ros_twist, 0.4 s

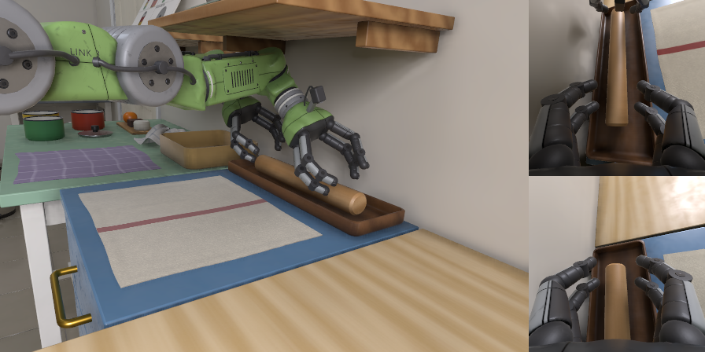R 666 -194 874, 12 -74 -67, -96 9 -28, 55, tips 18 -36 147, 18 35 147, -18 35 147, -18 -35 147. L 690 56 874, 13 -74 -66, -96 9 -28, 55, tips 18 36 147, 18 -36 147, -18 -36 147, -18 35 147. Base. Camera 178 -600 1049, 59 76 -28, 80 -60 4

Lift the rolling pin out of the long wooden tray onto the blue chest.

right_twist: {linear: {x: 0.009, y: 0.000, z: -0.013}, angular: {x: 0.01, y: 0.06, z: 0.01}}
right_gripper: {position: 0.055}
right_thumb: {thumb_x: 0.000, thumb_y: 0.000, thumb_z: 0.000}
right_index: {index_x: 0.000, index_y: 0.000, index_z: 0.000}
right_middle: {middle_x: 0.000, middle_y: 0.000, middle_z: 0.000}
right_ring: {ring_x: 0.000, ring_y: 0.000, ring_z: 0.000}
left_twist: {linear: {x: 0.007, y: 0.000, z: -0.013}, angular: {x: 0.01, y: 0.06, z: 0.00}}
left_gripper: {position: 0.055}
left_thumb: {thumb_x: 0.000, thumb_y: 0.000, thumb_z: 0.000}
left_index: {index_x: 0.000, index_y: 0.000, index_z: 0.000}
left_middle: {middle_x: 0.000, middle_y: 0.000, middle_z: 0.000}
left_ring: {ring_x: 0.000, ring_y: 0.000, ring_z: 0.000}
cmd_vel: {linear: {x: 0.000, y: 0.000}, angular: {z: 0.000}}
